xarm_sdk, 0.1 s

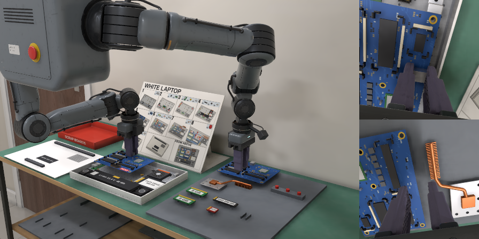R 501 -287 71, 0 0 -100, -100 -3 0, 27. L 378 119 61, 0 0 -100, 100 3 0, 17. Base. Camera -691 -1025 671, 73 62 -30, 64 -77 -2
right.set_servo_cartesian([501.3, -287.0, 71.3, 179.8, 0.2, -88.4])
right.set_gripper_position(242)
left.set_servo_cartesian([378.3, 118.9, 61.0, -179.9, -0.1, 91.8])
left.set_gripper_position(156)
base.move(0.0, 0.0, 0.0)

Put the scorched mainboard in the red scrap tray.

right.set_servo_cartesian([554.4, -275.4, 71.6, 180.0, 0.1, -88.5])
left.set_servo_cartesian([391.4, 155.6, 80.2, -179.7, -0.1, 91.9])
left.set_gripper_position(4)
base.move(0.0, 0.1, 0.0)
